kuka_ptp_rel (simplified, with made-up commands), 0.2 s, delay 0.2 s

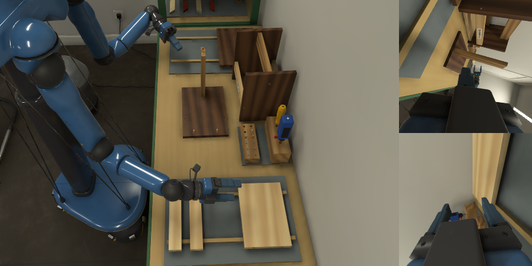R joints 32 13 82 64 -42 18, 666 -430 118, 97 9 -22, -21 -13 -97, 75. L joints 47 2 106 73 -104 14, 459 319 144, 58 -74 -34, 21 -27 94, 0. Torso joints 715. Base. Camera 526 -1026 1278, 1 59 -80, 100 -2 0

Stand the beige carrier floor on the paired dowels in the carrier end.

R: PTP_REL {A1 0.88, A2 1.10, A3 -3.90, A4 2.83, A5 1.35, A6 -2.33}
